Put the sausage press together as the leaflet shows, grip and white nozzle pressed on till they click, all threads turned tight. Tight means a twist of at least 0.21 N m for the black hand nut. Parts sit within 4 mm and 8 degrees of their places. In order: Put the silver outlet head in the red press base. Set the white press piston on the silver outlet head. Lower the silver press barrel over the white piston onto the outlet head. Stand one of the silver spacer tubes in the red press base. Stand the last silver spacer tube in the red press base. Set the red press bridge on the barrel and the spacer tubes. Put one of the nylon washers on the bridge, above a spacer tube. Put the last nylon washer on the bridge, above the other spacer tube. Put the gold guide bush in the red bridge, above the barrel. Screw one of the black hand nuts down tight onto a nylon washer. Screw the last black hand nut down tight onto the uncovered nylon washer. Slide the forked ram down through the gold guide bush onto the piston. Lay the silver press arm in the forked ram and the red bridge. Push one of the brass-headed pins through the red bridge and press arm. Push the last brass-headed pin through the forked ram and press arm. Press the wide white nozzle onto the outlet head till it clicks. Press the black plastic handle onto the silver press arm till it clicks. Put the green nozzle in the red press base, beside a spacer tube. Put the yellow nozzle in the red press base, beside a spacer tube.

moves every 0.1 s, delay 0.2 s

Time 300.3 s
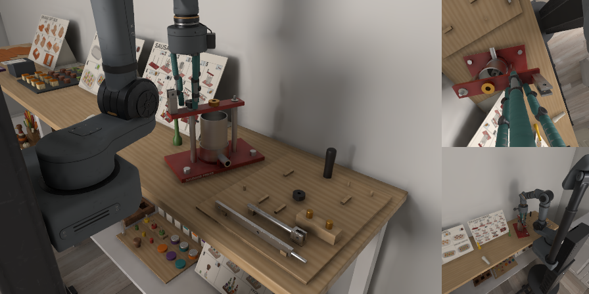C528 R479579476500600500468500405037e451490427

R499500500500447501500
R500500501499447501500
R501500500500447500500
R500500500500446500500
R499500499500447501500
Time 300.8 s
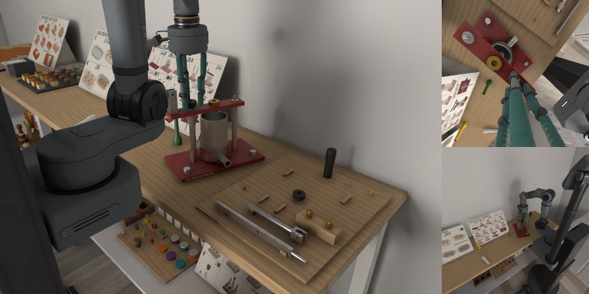C528 R480579476500600500564500423037e457490423

R500500500500447501500
R501500501500446500500
R500500500500446500500
R500500500500447500500
R500500500500447500500
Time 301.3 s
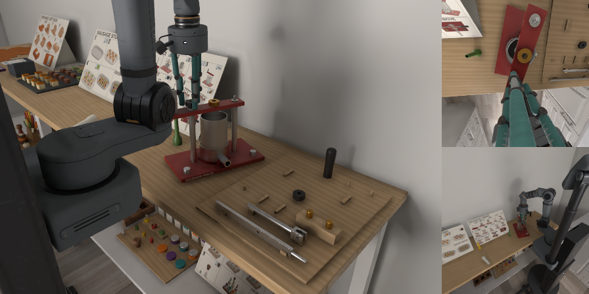C528 R480579476501600500599499514037e462490421

R500500500500447500500
R500500500499446501500
R500500500499446501500
R501500500500447500500
R500500500501450500463
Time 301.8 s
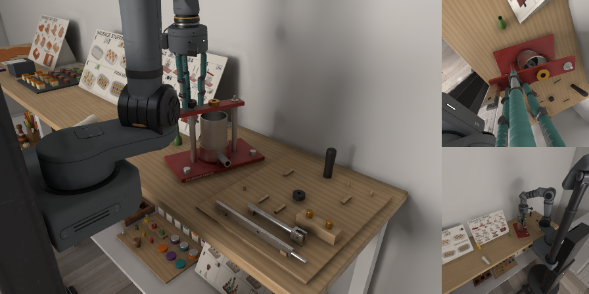C528 R479579476500600500540500592037e466490421

R500500500500472500500
R500500500500500500500
R501500500500526500500
R502500500500544500500
R501500500500552500500
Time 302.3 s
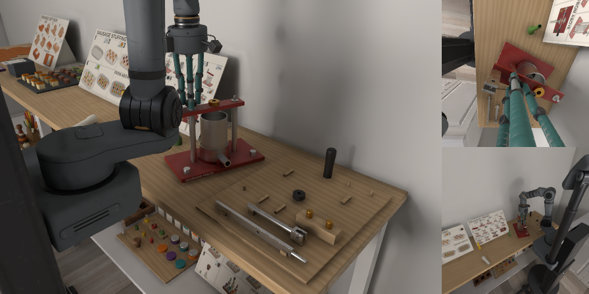C528 R479579476500600500495500600031e467490420

R501500500500555500500
R501500500500554500500
R501500500500553500500
R501500499500553500500
R501500499500553500500
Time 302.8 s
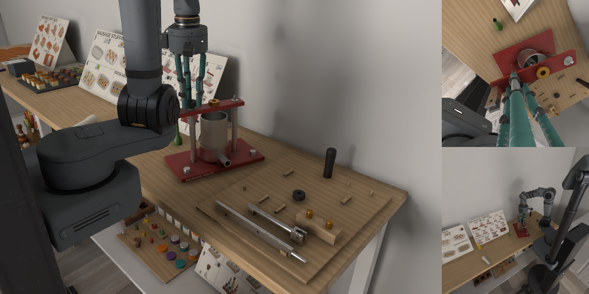C528 R479579476500600500580500560030e464490421

R501499499500553500500
R501499499500553500500
R500499499500553500500
R500499500500553500500
R500499500500553500500
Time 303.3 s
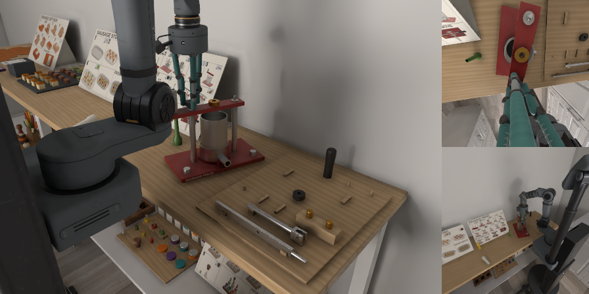C528 R480580476500600501593500465030e459490422

R500499500500553500500
R500499500500553500500
R500499500500553500500
R500499500500553500500
R500499500500553500500
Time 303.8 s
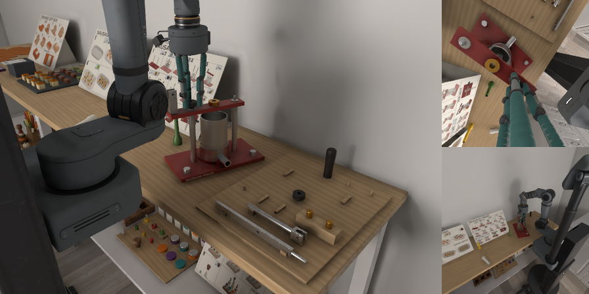C528 R480580476500600501520501402030e453490425

R500499500500552500500
R500499501500553500500
R500499501500553500500
R500499501500552500500
R500499501500553500500
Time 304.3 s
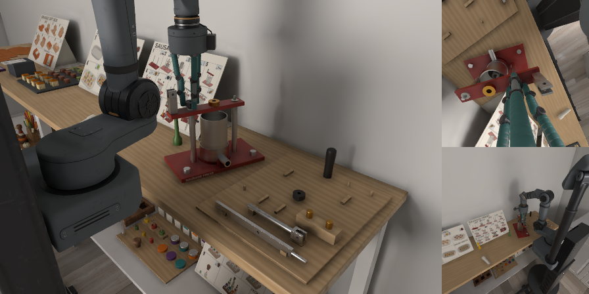C528 R480580476500600500428500431030e448490429

R500499501500553500500
R500499501500552500500
R500499501500552500500
R500499501500553500500
R500499501500551500500
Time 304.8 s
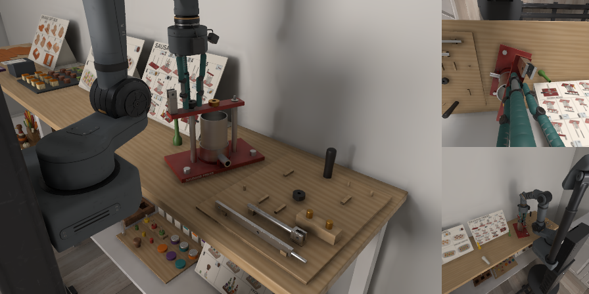C528 R479580476500600500403500524030e442490433

R500499501500533500500
R501499500500512500500e495499504
hold
hold
R501499500500500500510
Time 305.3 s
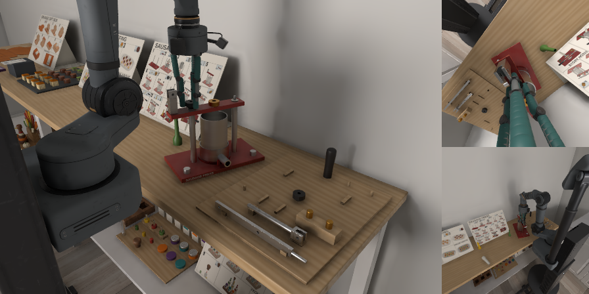C528 R479580476500600500433500575030e440490435

R501500500500496500507
R500500501500478500500e498500501
R499500500500459500500
R499500500500450500500
R500500499500448500500
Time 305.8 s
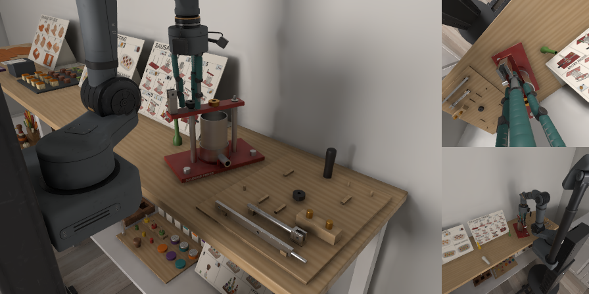C528 R480580476500600500418500558037e440490435

R501501499500449500500
R500500500500449500500
R500500501500448501500
R500500500500449501500
R500500500500449500500
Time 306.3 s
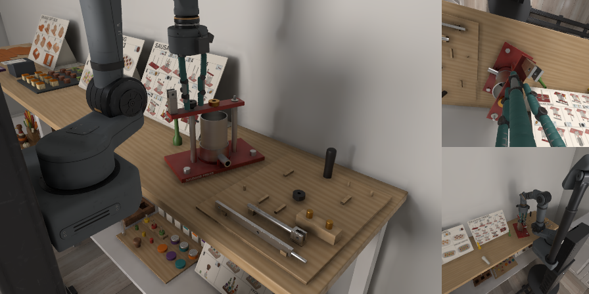C528 R480580476501600500407501464037e443490432

R500500500500449500500
R500500500500448501500
R500500500500448501500
R500500500500449500500
R500500500501449500500e514500490
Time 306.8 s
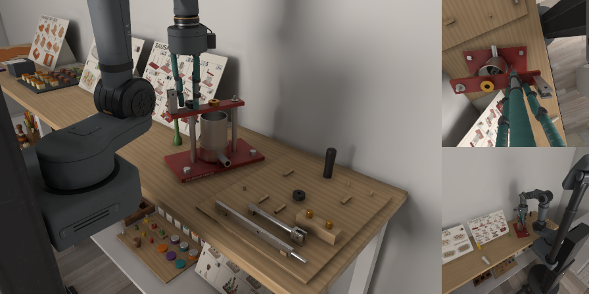C528 R480580476500600500479500402037e448490429

R500500500500449501500
R501500499500449501500
R501500500500449501500
R500500500500449500500
R500500500500449500500
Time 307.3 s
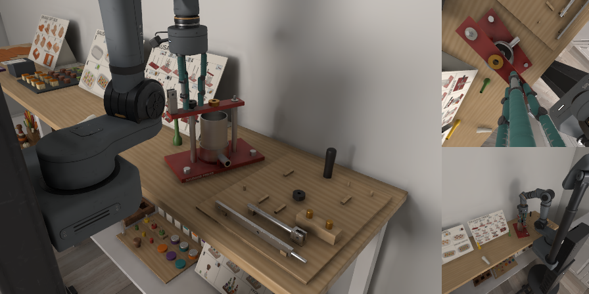C528 R480580476500600500569500428037e455490425

R500500500500449501500
R500500500500449501500
R500500500500448500500
R500500500500448500500
R500500500500453500463
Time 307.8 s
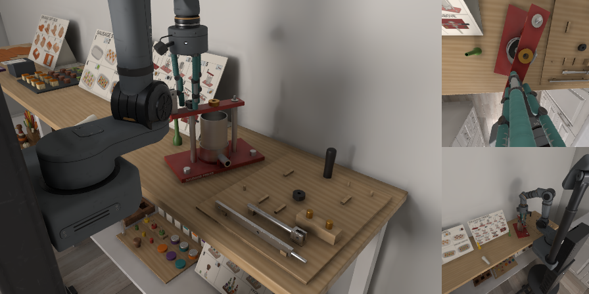C528 R480580476500600500599500516037e460490422

hold
R500500500500503501500
R500500500500528500500
R501500500500545500500
R501500500500551500500
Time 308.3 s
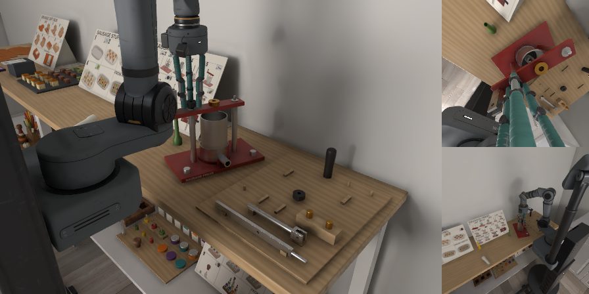C528 R479580476500600500588500548031e461490422

R500500500500551500500
R500499500500551500500
R500499500500552500500
R500499500500552500500
R500499500500551500500
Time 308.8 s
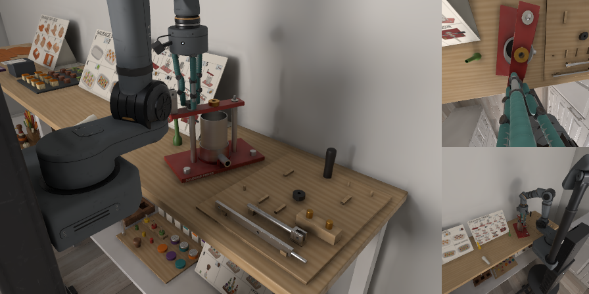C528 R480580476500600500593500463030e456490424

R500499500500551500500
R500499500500551500500
R500499500500552500500
R500499500500552500500
R500499501500551500500
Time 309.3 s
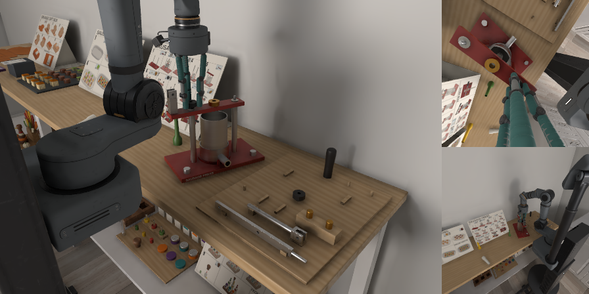C528 R480580476500600500521500402030e451490427

R500499501500552500500
R500499501500553500500
R500499501500553500500
R500499501500553500500
R500499501500550500500
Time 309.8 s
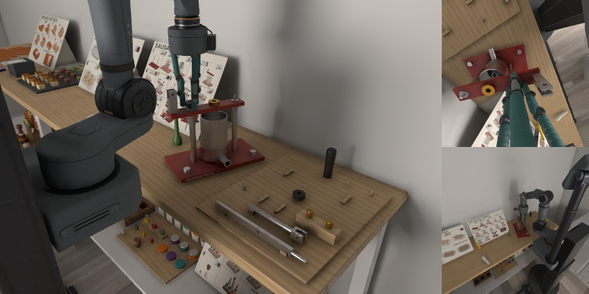C528 R480580476500600500432500427030e445490430

R500499501500532500500
R501499501500514500500
hold
hold
R501499500500502500510
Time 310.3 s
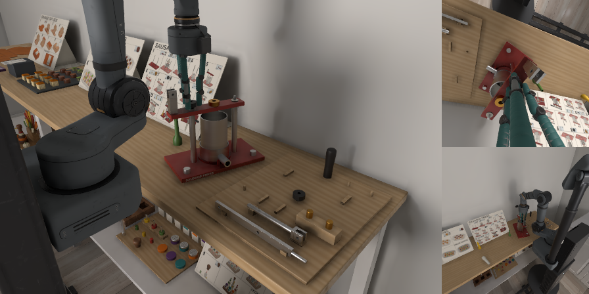C528 R479580476500600500403500474030e443490432

R501499500500502500507
hold
hold
R499495500
R499485500
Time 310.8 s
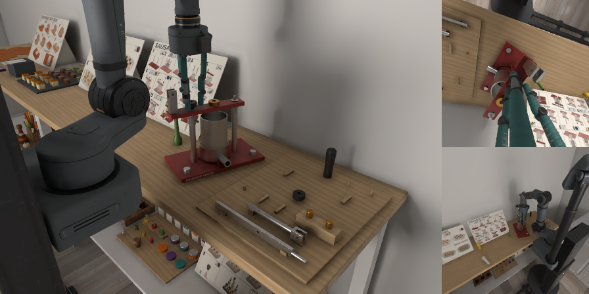C528 R480580476500600500403500476037e443490432

R503480498500497499513
R508484494500491500500
R517490489500481500500
R526496484500470500500
R532501480500463501500
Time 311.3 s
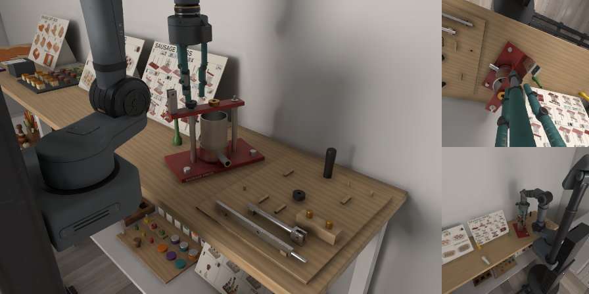C528 R482572474500600501406501467047e444490429

R535504478500459501500
R536507478500458500500
R535509478500458499500
R535512478500459499500
R535515477500459500500
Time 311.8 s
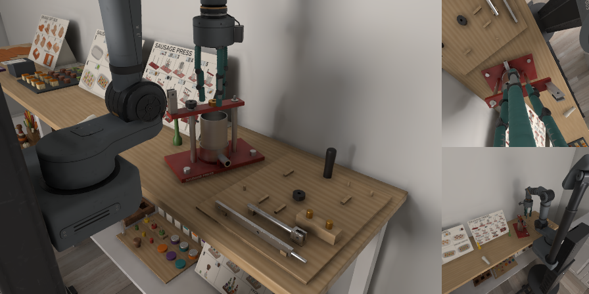C528 R502574462500600501459500409050e457490425

R535518477500459500500
R536521477500458500500
R535524478500458499500
R535527478501458499500
R535531478501459500500
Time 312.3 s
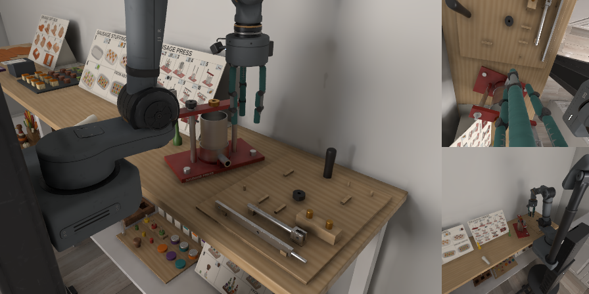C528 R520584451499600500528500404050e475491421

R536534477500459499500
R536536478500458499500
R535537479501458499500
R532536481501463499500
R526531483501470499500
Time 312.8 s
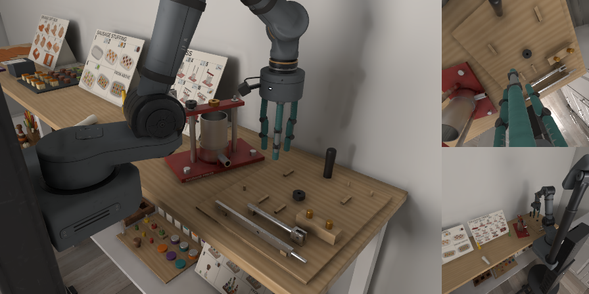C528 R541604438499600500592501460050e497497419

R520526488500477499500
R514522492500483498500
R508515496500490499500
R504506498501496499500
hold
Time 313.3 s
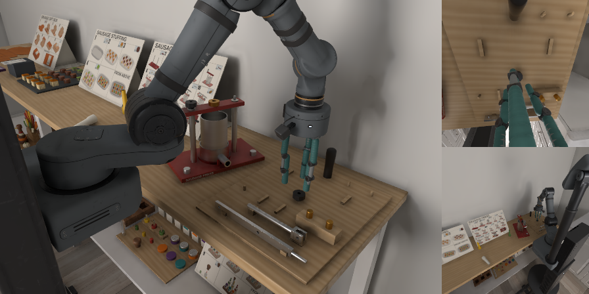C528 R551617432500600500600500498050e510505417

hold
hold
hold
hold
R500501501
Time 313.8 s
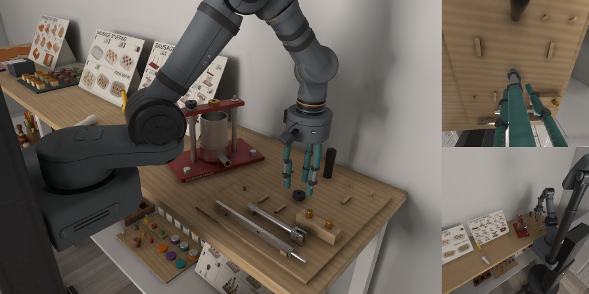C528 R552618432500600501600500500050e510504416

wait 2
R500500500
hold
R500501500
R499508499
R499515499
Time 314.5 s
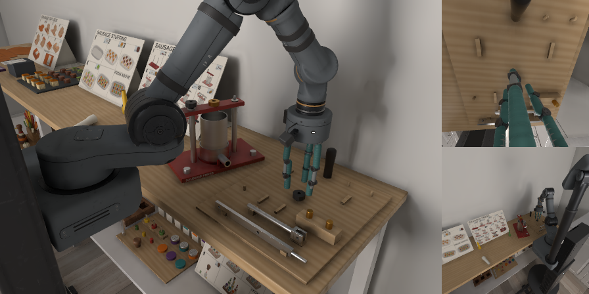C528 R552619432500600501600500500050e511505417

R500517499
R500515500499500500460
R500508500499500500460
R500502500500500500460
R500500500500500500460
